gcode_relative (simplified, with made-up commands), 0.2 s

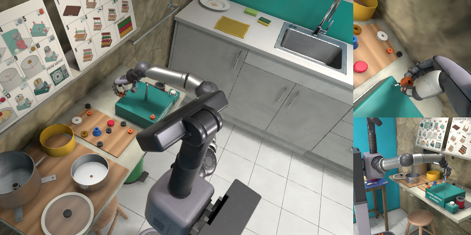R 580 -297 148, 0 0 -100, 95 32 0, 15, tips 12 25 105, 20 52 106, 5 54 105, -9 36 49. Base. Camera -66 347 1020, 31 -60 -74, -79 -60 16

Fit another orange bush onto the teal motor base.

G91 G1 X-0.1 Y0.6 Z-0.3 A0.0 B0.0 C0.0 S0.6
